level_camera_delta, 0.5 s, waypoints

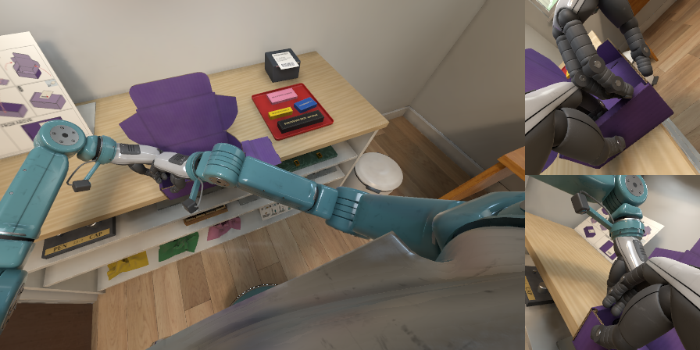R -246 457 264, -44 90 -2, -77 -37 52, 25, tips 16 26 124, 21 67 125, 4 65 125. L -293 497 317, 5 100 5, -90 7 -42, 4, tips 15 -45 122, 20 -63 124, 4 -66 123. Base. Camera 529, 0 84 54, 100 0 0

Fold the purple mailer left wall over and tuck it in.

R502516508500500499499t497503500i500500500m499502501 L501501500500500500496t500501500i500499500m500499501 B500500500
